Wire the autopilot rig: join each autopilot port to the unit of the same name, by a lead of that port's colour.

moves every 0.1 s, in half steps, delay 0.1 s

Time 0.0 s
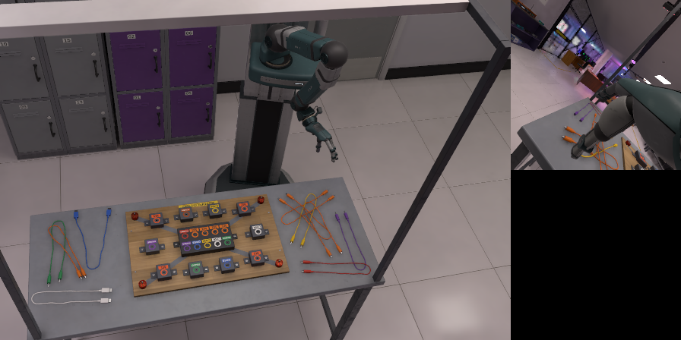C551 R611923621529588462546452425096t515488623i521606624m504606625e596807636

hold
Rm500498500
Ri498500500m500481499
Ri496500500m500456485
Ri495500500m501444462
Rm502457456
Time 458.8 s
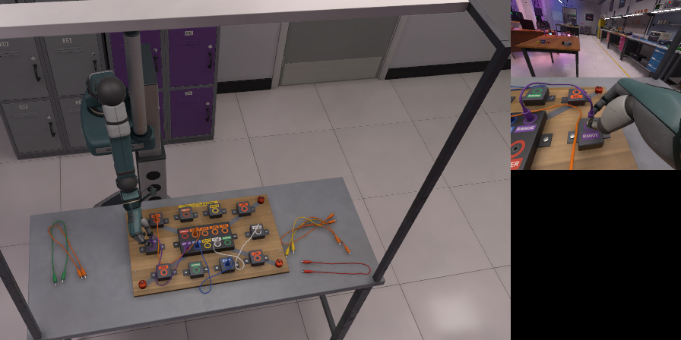C551 R443945517555582484475498403000t513536624i516558626m506544564e409821580

R500504500
R499502502
R500500504
R499500502
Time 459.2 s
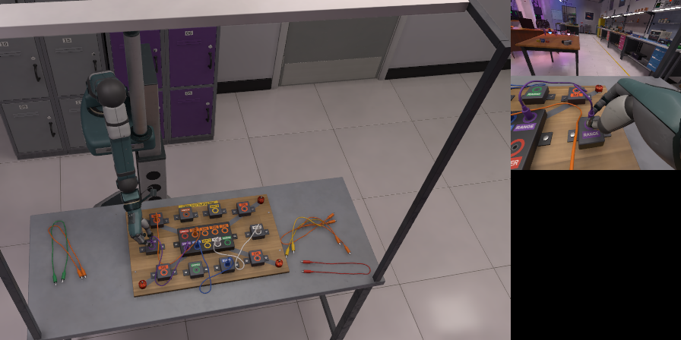C551 R443946517555582484474498403000t513536624i516558626m506544564e409821579

R497500498
R498502496
R502502497
R504502500
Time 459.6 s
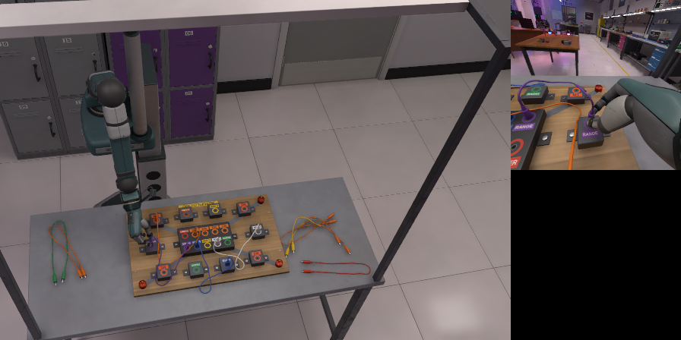C551 R443946517555582484474498403000t513536624i516558626m506544564e409822579

hold
R500500504
R498502503
hold
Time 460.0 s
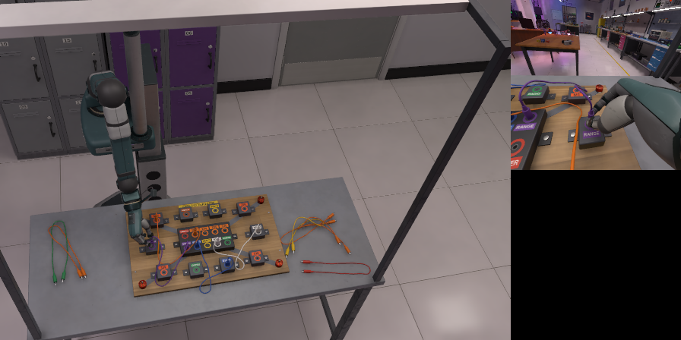C551 R444946517555582484475498403000t513536624i516558626m506544564e409822579

R498504499
Rt503509498i502491497m500501499
R500504500t503510497i502489496
R500504500t502512496i502488495
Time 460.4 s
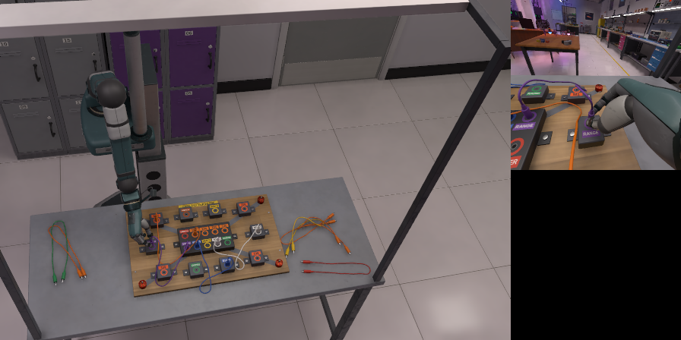C551 R443946517555582484474498403000t513536624i516558626m506544564e409822579

Rt502514495i502487495
Rt502516495i502486495
Ri502485495
hold
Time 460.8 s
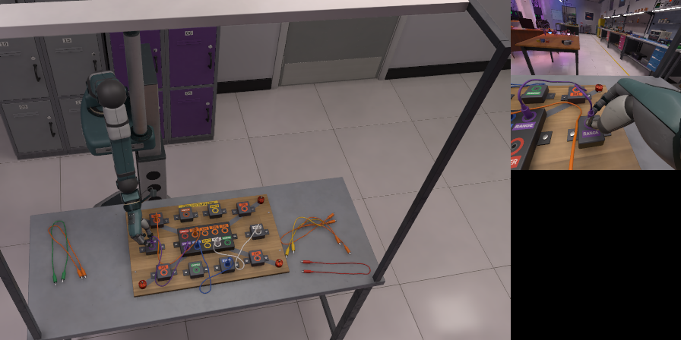C551 R443947517555582484474498403000t514536624i517558625m506545563e409822579

R500504500i502485494
R500506500
R500508500
hold
